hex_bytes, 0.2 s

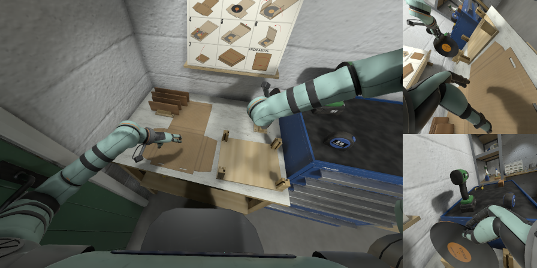R 319 370 438, 20 50 84, 97 0 -23, 0, tips 13 35 104, 17 44 105, 1 44 104. L -146 517 332, 1 96 29, -95 10 -29, 81, tips 13 10 103, 18 -89 104, 3 -90 105. Base. Head 1 49. Camera 594, 0 80 60, 100 0 0

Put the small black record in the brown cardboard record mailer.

8017F67F9800800800FFF8008008008008008008008008008018057FF800800800000800800800800800800800800800800800800800800
